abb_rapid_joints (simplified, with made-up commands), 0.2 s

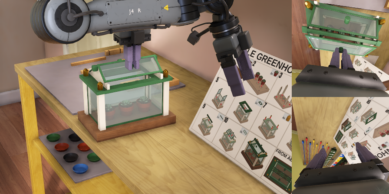R joints -13 20 -15 113 22 -81 34, 405 -304 261, 32 -22 -92, 56 83 0, 94. L joints -5 15 -66 108 22 -94 -30, 194 1 209, -1 3 -100, 96 27 0, 12. Torso joints 728. Base. Camera -17 -1251 688, 18 89 -42, 98 -20 0
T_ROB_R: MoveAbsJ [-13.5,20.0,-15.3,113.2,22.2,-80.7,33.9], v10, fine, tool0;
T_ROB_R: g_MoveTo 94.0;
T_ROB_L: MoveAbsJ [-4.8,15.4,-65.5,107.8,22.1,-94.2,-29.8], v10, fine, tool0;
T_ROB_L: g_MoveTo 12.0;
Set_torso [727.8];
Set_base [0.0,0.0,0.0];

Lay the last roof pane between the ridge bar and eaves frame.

T_ROB_L: MoveAbsJ [-5.2,15.2,-65.0,106.9,21.9,-93.1,-30.2], v40, fine, tool0;
T_ROB_L: g_MoveTo 0.5;
